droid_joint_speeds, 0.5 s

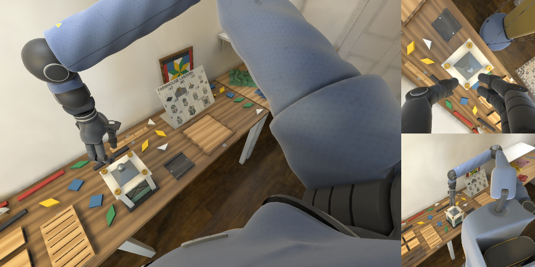R joints 107 9 -106 113 -69 10 39, 593 139 356, -1 4 -100, -91 42 3, 40, tips 0 -32 177, 15 30 178, -15 30 178. Torso joints 882. Base. Camera 128 -34 893, 58 -26 -77, -40 -91 0

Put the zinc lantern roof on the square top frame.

done
